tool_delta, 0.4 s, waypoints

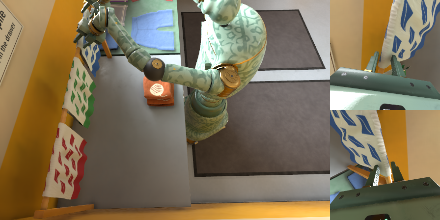R -402 667 845, -77 64 -2, -64 -77 -1, 33. L -401 670 650, -77 64 -3, 64 77 2, 35. Base. Camera 1896, -1 91 41, 100 1 0

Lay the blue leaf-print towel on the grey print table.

R500500500501500500494 L500500499500501499494 B499500500
